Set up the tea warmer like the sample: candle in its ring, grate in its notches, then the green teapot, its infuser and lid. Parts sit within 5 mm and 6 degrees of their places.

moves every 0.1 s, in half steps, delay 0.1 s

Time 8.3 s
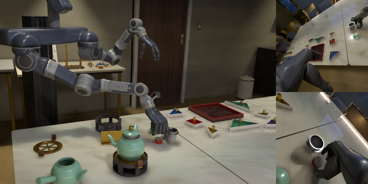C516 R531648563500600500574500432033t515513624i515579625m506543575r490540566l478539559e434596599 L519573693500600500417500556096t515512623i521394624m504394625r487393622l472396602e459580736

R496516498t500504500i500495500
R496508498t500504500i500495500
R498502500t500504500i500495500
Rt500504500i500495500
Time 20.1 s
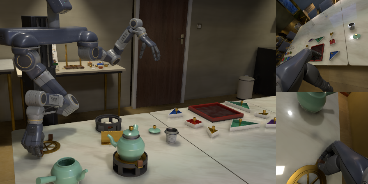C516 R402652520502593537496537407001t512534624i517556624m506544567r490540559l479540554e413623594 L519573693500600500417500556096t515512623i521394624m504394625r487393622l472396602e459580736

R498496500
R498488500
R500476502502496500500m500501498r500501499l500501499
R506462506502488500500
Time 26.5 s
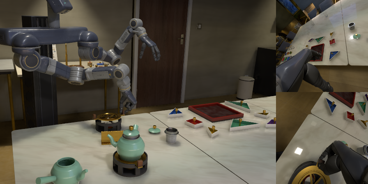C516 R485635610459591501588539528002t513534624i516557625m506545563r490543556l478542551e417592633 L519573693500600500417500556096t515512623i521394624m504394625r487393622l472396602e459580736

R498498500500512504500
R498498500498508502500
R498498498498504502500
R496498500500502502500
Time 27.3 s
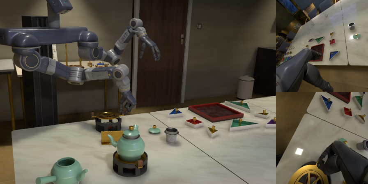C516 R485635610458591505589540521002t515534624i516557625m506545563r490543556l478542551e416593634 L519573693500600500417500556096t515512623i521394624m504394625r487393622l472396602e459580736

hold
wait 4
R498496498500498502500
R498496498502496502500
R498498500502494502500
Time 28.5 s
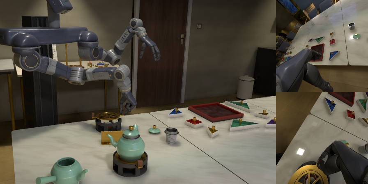C516 R485636610458591504587539530002t515534624i516557625m506545563r490543556l478542551e418592632 L519573693500600500417500556096t515512623i521394624m504394625r487393622l472396602e459580736

R498496500504490502500e508490498
R498496500502492502500
R498498500500494502500
hold
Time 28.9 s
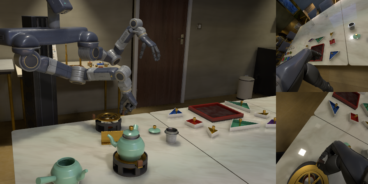C516 R485636610457590503584539537002t515534624i516557625m506545563r490543556l478542551e419591631 L519573693500600500417500556096t515512623i521394624m504394625r487393622l472396602e459580736

R496496498500500502500
hold
R498496500
R498498502498500502500
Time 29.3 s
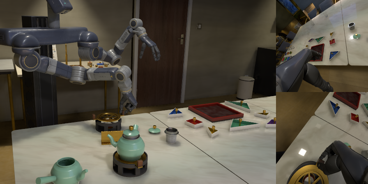C516 R485636610457590503584539538002t515534624i516557625m506545563r490543556l478542551e420591631 L519573693500600500417500556096t515512623i521394624m504394625r487393622l472396602e459580736

R498502502496500508500
R500504502492502512500
R500504500492502512500i505474487
R500506500494500510500
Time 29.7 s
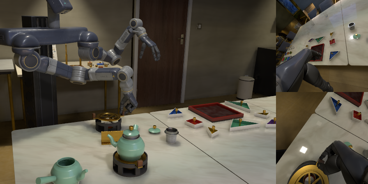C516 R485637611452588501582544536002t515534624i516557625m506545563r490543556l478542551e420591630 L519573693500600500417500556096t515512623i521394624m504394625r487393622l472396602e459580736

R498510500
R498510500
R500508502500500502500
R502506502
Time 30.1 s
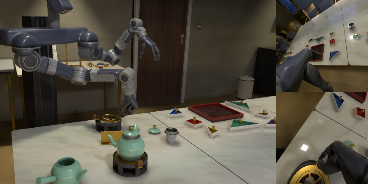C516 R485639610450586499581547535002t515534624i517557625m506545563r490543556l478542551e421591629 L519573692500600500417500556096t515512623i521394624m504394625r487393622l472396602e459580736

R500502500502500496500
R498496498504500492500
R494494498504500490500
R492496498504500490500
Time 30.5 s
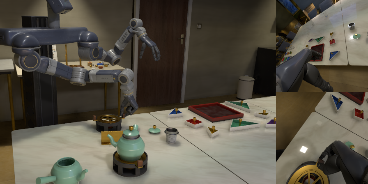C516 R485640611453588501583543536002t515534624i517557625m506545563r490543556l478542551e421592629 L519573692500600500417500556096t515512623i521394624m504394625r487393622l472396602e459580736

R494496498
Rt508531485
R498498500500500502500
hold
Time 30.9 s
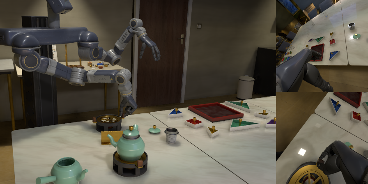C516 R485640610457590503584539537002t515534624i517557625m506545563r490543556l478542551e419593631 L519573693500600500417500556096t515512623i521394624m504394625r487393622l472396602e459580736

R496498500500500500500t506523491i503480491
Rt502508498i501493498
R496496500t500499500i500501500
Rt499498500i499502500
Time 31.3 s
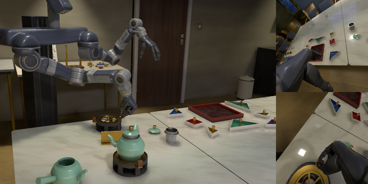C516 R485640611457590503584538537003t516533624i518557625m506545563r490543556l478542551e419594631 L519573693500600500417500556096t515512623i521394624m504394625r487393622l472396602e459580736

R498496498t500497500i499503500
R498484498t500497500i499504500
R496470496500502500500t500494500i499507500m500498503r500498504l501498503e506482504
R492456484500514498500t500496500i499506500m500497505r500499504l501497504e504478508
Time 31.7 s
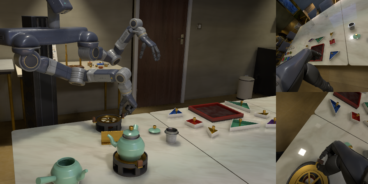C516 R485637610457590503584539537008t515530624i516561625m506545563r490543556l478542551e419593631 L519573693500600500417500556096t515512623i521394624m504394625r487393622l472396602e459580736

R486450466500528496500i499504500m500499507r500498507l500498504e500482510
R479458440498542494500m500500504r500500504l501498503
R471472420498554494500m500500503r500500504l501498503
R469482410498560494500m500500502r500500502l501499503
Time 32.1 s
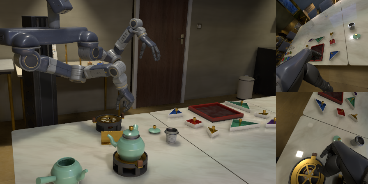C516 R482628601462592513592536514013t515527624i515567625m507543569r490541562l478539556e419590633 L519573693500600500417500556096t515512623i521394624m504394625r487393622l472396602e459580736

R469486410496560494500m500500502r500500502e500504498
R467488410494560494500m500500502r500500502e502502496
R467488410494560494500m500500502l500501501e504504494
R467490410494560496500m500500502r500499501e508506490
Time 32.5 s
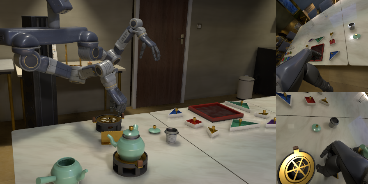C516 R476625581476594525590531470013t515526624i515567625m507542572r490541565l479538558e419591632 L519573692500600500417500556096t515512623i521394624m504394625r487393622l472396602e459580736

R467492412494558496500r500499501l500501501e508506488
R467494412492558496500m500501502e510506484
R467496412492560498500e512506482
R469496414492560500500e516504480
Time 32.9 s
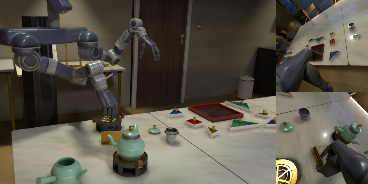C516 R470624562492596528568526431014t515526624i515567625m507543574r490540566l478539559e421592629 L519573692500600500417500556096t515512623i521394624m504394625r487393622l472396602e459580736

R469496414490560500500e516504478
R469496414490560500500
R469496414492558500500
R469498414492558502500
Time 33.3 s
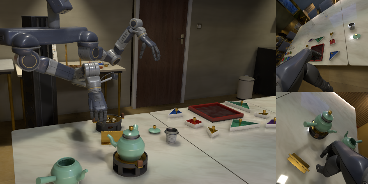C516 R464623543504597523529521407014t515526624i515567625m507543574r490540566l478539559e425593624 L519573693500600500417500556096t515512623i521394624m504394625r487393622l472396602e459580736

R469498414492560504500
R469498414492560504500e530494452
R471498414492560504500e529492446
R471500414494560504500e529492436
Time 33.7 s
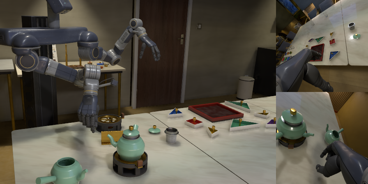C516 R458623523509599514484516402014t515526624i515567625m507543574r490540566l478539559e431593613 L519573692500600500417500556096t515512623i521394624m504394625r487393622l472396602e459580736

R471502414494560506500e527492428
R471502414494560506500e525490420
R471502414494560506500e523486412
R471504414496560508500e519480400
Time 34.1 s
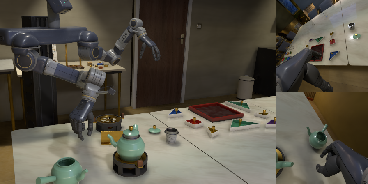C516 R452623504509599506442510419014t515526624i515567625m507543574r490540566l478539559e437590597 L519573692500600500417500556096t515512623i521394624m504394625r487393622l472396602e459580736

R471506414498560508500
R473506414498560506500
R473508416498558506500
R475510422500554506500
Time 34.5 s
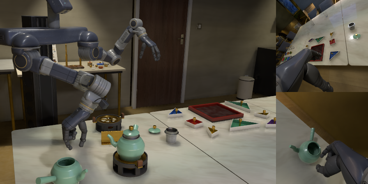C516 R446625484504600501411504454014t515526624i515567625m507543574r490540566l478539559e440585573 L519573692500600500417500556096t515512623i521394624m504394625r487393622l472396602e459580736

R479512434500546506500
R484512454500532504500
R490510474500518502500
R496504490500508500500
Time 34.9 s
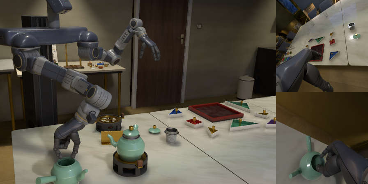C516 R442628472500600501402500483014t515526624i515567625m507543574r490540566l478539559e433578548 L519573692500600500417500556096t515512623i521394624m504394625r487393622l472396602e459581736

hold
hold
hold
Ri500501500
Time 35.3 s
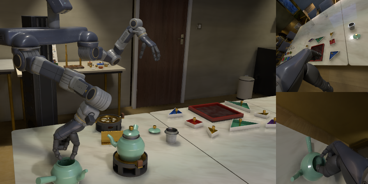C516 R442628471500600500401500485014t515526624i515567625m507543574r490540566l478539559e431577544 L519573693500600500417500556096t515512623i521394624m504394625r487393622l472396602e459581736

Rt500493502i499510501m499501505r500500501
Rt498473501i500528498m498512523r499502514l501499506
Rt498456495i500550489m496546540r497525541l499506529
Rt500448483i504550483m497577530r494565545l495539545
Ri504532486m498576510r498588523l490579524
